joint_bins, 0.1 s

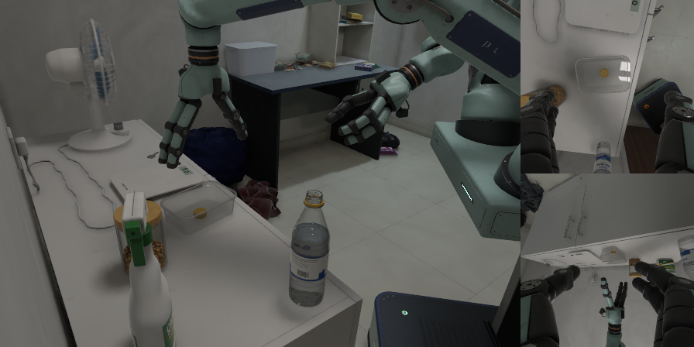R joints -94 46 -56 147 16 -36 -57, 477 60 202, 77 28 -57, -34 94 0, 92, tips 0 -58 176, 15 56 178, -15 56 178. L joints -8 55 -6 50 -43 91 37, 763 223 188, 2 1 -100, -55 -83 -2, 152, tips 0 106 169, 15 -99 175, -15 -99 175. Torso joints 518. Camera 511 961 510, 16 -88 -45, -98 -18 1

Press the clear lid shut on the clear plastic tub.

128 128 128 128 128 128 128 154 128 128 128 128 128 128 128 128 128 128 128 128 128 128 128 128 255 128 128 128 128 128 128 128 128 128 128
